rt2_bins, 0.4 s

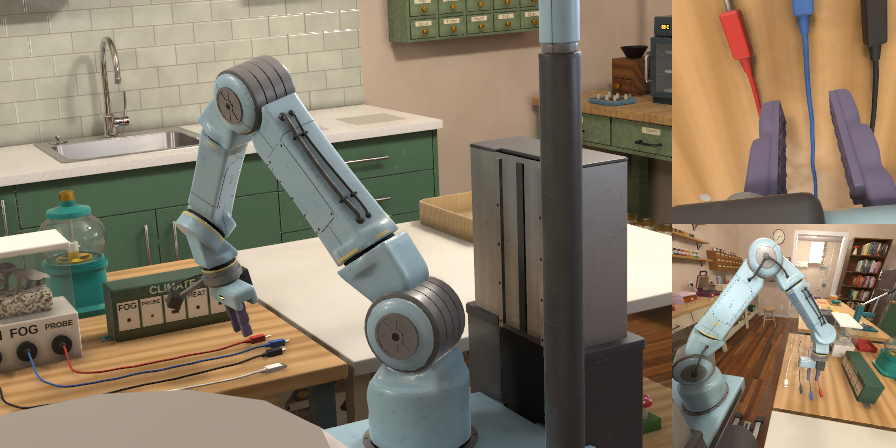R 172 -441 48, -23 -1 -97, -9 100 1, 26. Camera 774 1333 653, -40 -89 -23, -90 42 -6

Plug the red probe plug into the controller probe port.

0 102 105 116 128 128 128 177
